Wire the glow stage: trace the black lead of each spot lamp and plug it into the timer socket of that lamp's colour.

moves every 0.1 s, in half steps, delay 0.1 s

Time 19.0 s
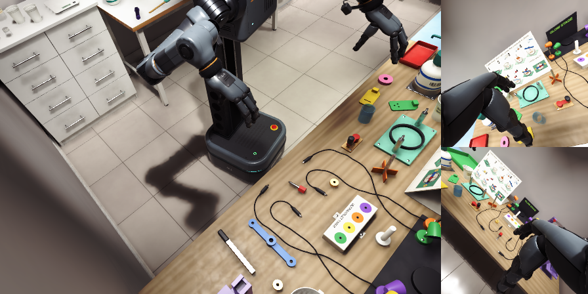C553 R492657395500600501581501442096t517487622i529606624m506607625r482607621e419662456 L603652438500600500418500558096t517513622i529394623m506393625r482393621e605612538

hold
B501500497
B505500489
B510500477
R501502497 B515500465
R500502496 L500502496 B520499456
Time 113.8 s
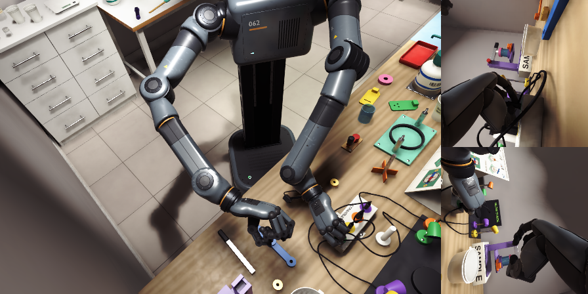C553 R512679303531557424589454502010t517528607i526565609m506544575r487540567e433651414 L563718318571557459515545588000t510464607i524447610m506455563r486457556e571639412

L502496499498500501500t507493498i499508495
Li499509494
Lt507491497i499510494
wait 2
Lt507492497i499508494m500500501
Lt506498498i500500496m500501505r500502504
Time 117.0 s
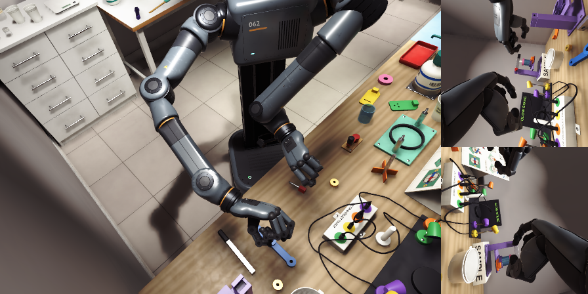C553 R512680303531557424589454502010t517528607i526565609m506544575r487540567e433652413 L545683349570557458515545588010t517472607i526434609m506456575r487460567e571602417

hold
hold
hold
hold
hold
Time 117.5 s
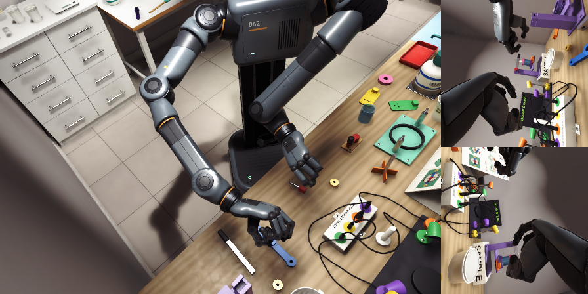C553 R512680303531557424589454502010t517528607i526565609m506544575r487540567e433652413 L545683349571557458515545588010t517472607i526434609m506456575r487460567e571602417

hold
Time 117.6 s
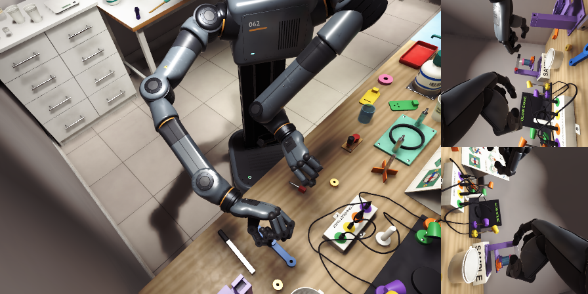C553 R512680303531557424589454502010t517528607i526565609m506544575r487540567e433652413 L545683349571557458515545588010t517472607i526434609m506456575r487460567e571602417

hold
hold
hold
hold
hold
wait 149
done
